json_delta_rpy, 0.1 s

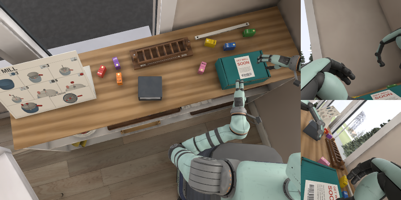R 540 -67 179, 14 32 -94, 37 86 35, 40, tips 13 13 104, 18 66 105, 4 65 105. L 431 28 163, 77 -31 -56, -64 -39 -66, 39, tips 13 -13 104, 18 -65 105, 3 -65 105. Base. Camera 87 424 1172, 24 2 -97, 7 -100 0

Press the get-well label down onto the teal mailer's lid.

{"right": {"position": {"x": 0.2, "y": -0.3, "z": 0.6}, "grip": 0.50}, "left": {"position": {"x": -0.4, "y": 0.6, "z": 0.5}}}
